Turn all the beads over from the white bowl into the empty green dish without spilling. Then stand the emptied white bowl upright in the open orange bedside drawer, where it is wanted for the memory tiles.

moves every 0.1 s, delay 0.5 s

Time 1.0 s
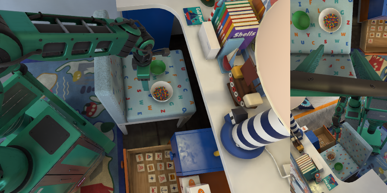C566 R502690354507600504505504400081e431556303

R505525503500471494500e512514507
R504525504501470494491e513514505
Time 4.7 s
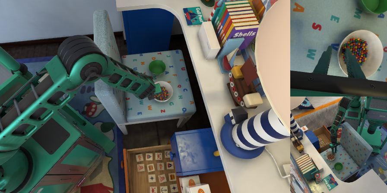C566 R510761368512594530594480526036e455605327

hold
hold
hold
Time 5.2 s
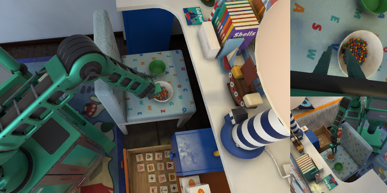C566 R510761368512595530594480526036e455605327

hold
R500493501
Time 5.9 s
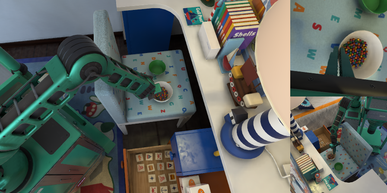C566 R510761368512595530594480526005e455605327

R500491501
hold
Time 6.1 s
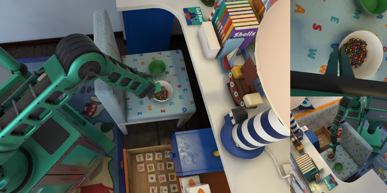C566 R510757368512595530595480526005e455602326

hold
hold
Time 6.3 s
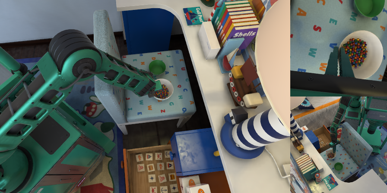C566 R510751368512595530595480526005e453597325

R498499507500503500500
R497499515500506501500
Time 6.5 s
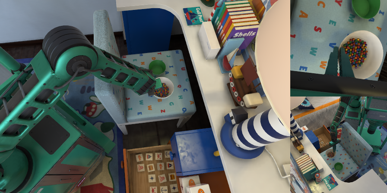C566 R510746368512595530595480526005e451594324

R496498526500510502500
R495497533500514504500
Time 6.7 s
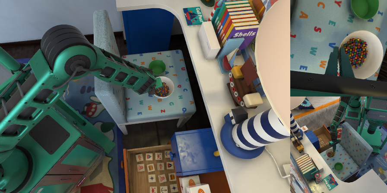C566 R510746368512595530595480526005e451593324

R494495538500516505500
R495495539501516506500
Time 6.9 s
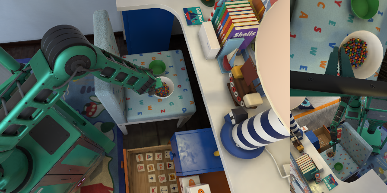C566 R510746368512595530595480525005e451593324

R495495540501517507500
R496495540502517507500
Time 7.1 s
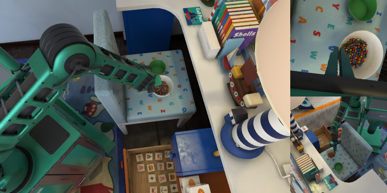C566 R509745374512595529597482518005e450594326

R497494538503517507500
R498495537503517507500
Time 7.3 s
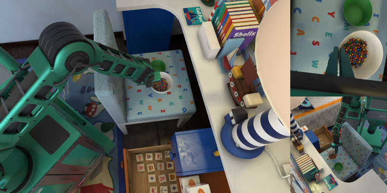C566 R508744380511595528599486509005e449594327

R499495536504516507500
R499494536505516507500
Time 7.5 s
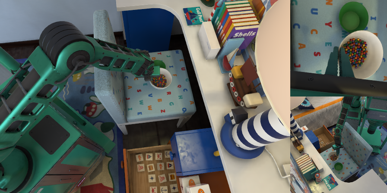C566 R507743389510596527599491496005e448596329

R501494533505516507500
R501494533506516508500
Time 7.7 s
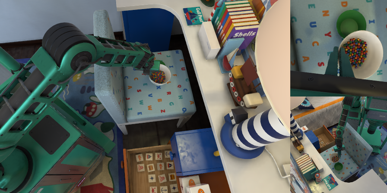C566 R505742397508596527599497483005e448599331

R502494531507516508500
R503493530507516507500
